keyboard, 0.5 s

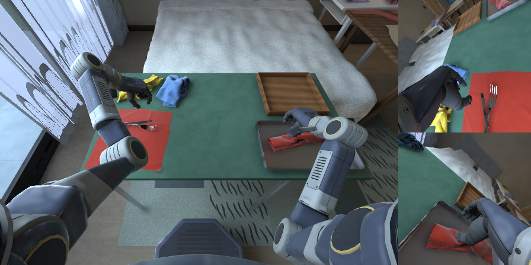R 345 555 396, 0 98 18, -3 -18 98, 46, tips 15 16 124, 21 77 126, 4 77 126, -12 78 121, -27 80 109. L -229 540 504, 0 100 0, -85 0 -53, 14, tips 15 -26 124, 15 -68 125, 6 -44 74, -10 -40 66, -22 -39 59. Base. Head 0 57. Camera 1452, 0 83 56, 100 0 0

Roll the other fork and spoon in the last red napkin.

R> a51 r5 w8 k2 q2
